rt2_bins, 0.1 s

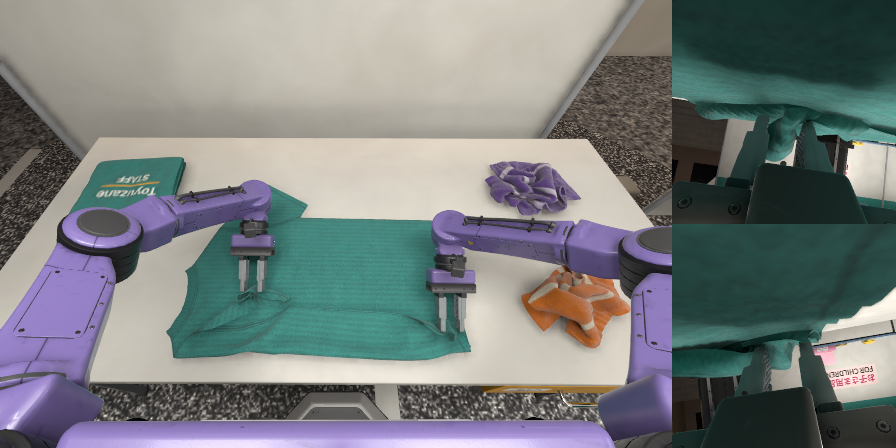R 319 -255 812, -84 1 -54, -2 -100 1, 30. L 409 199 816, -84 1 -54, -2 -100 0, 30. Base. Head 0 54. Camera 123 0 1471, 58 0 -81, 0 -100 0

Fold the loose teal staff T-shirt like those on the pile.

0 129 127 128 128 126 128 134 130 128 128 128 128 128 133 128 128 128 128 128
